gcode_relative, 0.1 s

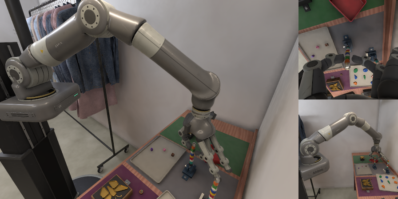R 740 -109 1003, 0 0 -100, 58 -81 0, 19, tips 0 -22 158, 30 125 157, 0 20 160, -30 125 157. Base. Camera 588 -534 1431, -6 90 -42, 100 6 0

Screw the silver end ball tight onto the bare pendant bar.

G91 G1 X-0.3 Y0.1 Z-0.6 A0.0 B0.0 C0.0 S18.3
